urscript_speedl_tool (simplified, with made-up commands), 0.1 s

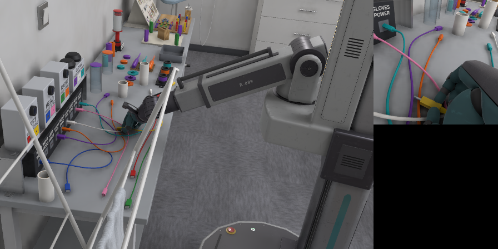R -171 876 1501, -49 87 -4, -8 -1 100, 0, tips 19 35 103, 19 56 103, 6 35 83, -8 30 74, -17 31 66. Base. Camera 874, 5 48 88, 99 -10 0

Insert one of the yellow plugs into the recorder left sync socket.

speedl(in_tool([0.002, 0.004, -0.009, 0.00, 0.00, 0.00]), a=5)
rq_move(254)
set_thumb([0.001, 0.009, -0.004])
set_index([0.002, -0.018, -0.006])
set_middle([0.000, 0.005, -0.009])
set_ring([0.000, 0.000, 0.000])
set_little([-0.008, -0.001, -0.010])
set_base([0.000, 0.000, 0.00])
